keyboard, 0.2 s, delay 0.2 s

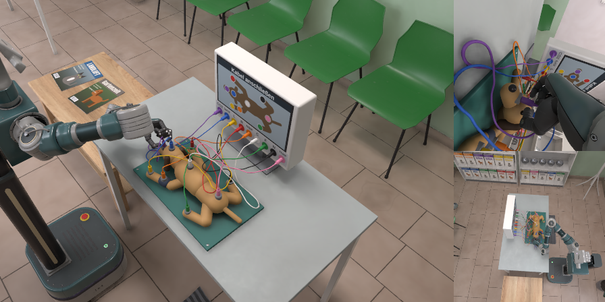R -235 1112 1050, 59 42 -69, 75 2 66, 13, tips 18 27 106, 17 67 108, 6 43 74, -10 39 64, -22 39 59. Base. Camera 1209, 0 74 67, 100 0 0

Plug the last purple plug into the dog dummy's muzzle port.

> a19 r14 w25 x1 ring 0 1 1
